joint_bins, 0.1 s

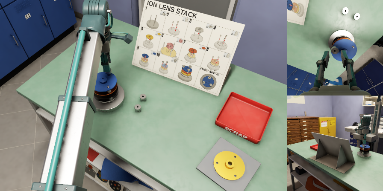R joints -29 104 187 187 0 -103 84, 760 392 171, 0 0 -100, -82 -58 0, 36. Torso joints 574. Camera 273 -124 845, 50 36 -78, 55 -83 -3

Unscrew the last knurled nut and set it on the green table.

128 128 128 128 128 128 128 96 128
